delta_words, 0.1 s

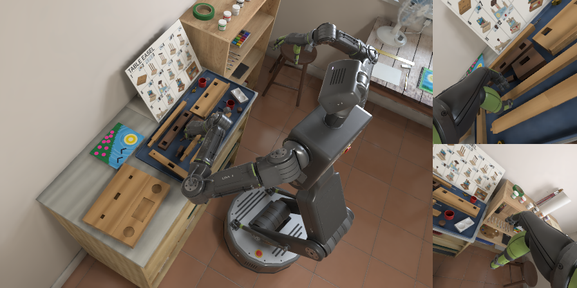R 410 990 1130, -11 99 7, -79 -13 60, 96, tips 15 -12 123, 21 106 124, 4 106 125, -13 107 122, -28 104 102. L 23 1229 808, -7 99 -11, 87 0 -49, 26, tips 15 -26 125, 24 -67 125, 7 -67 125, -9 -40 66, -22 -39 60. Base. Camera 1276, 8 84 54, 100 -10 0

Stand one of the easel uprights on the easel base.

R right 0t500500500i500500500r500500500l500500500 L right 1 down 20 away 3 tipaway 0 close 1t500500500i500500500m500500500r500500500l500500500
